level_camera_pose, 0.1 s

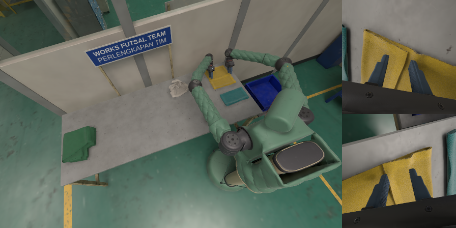R 539 1305 1179, 17 86 -49, 28 -51 -81, 38. L 328 1306 1126, 17 85 -49, -28 52 81, 38. Base. Camera 2160, -8 88 46, 100 9 0
R635826545517586451528449419038 L582827532517585451472552581038 B500500500

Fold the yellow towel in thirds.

R634826546517586452528450418038 L582826532516586452472551581038
